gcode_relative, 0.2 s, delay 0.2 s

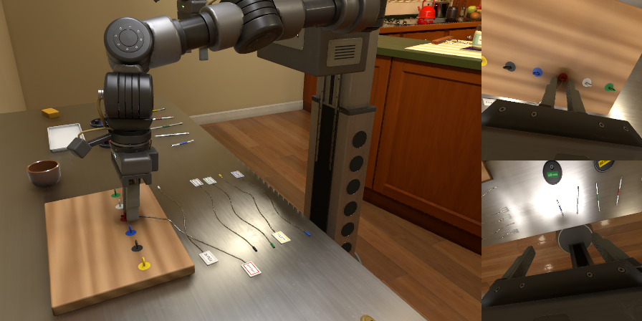R 448 90 246, 0 0 -100, 0 -100 0, 110. L 701 427 34, 10 0 -100, 0 -100 0, 20. Camera 791 1067 410, -40 -82 -41, -90 43 0

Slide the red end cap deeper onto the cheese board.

T2 G91 G1 X12.8 Y0.6 Z0.8 A0.3 B-1.7 C0.1 S19.7
